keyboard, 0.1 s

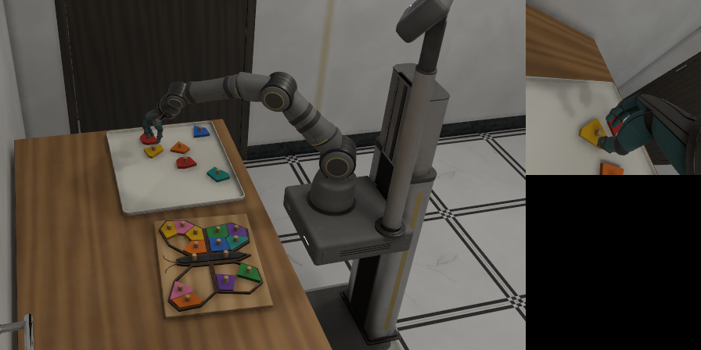R -266 1176 1800, 2 100 0, -73 1 68, 26, tips 13 20 105, 20 59 105, 5 59 105. Base. Camera 2053, 4 59 81, 100 -6 0

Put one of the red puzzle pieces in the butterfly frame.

> a6 w18 q3
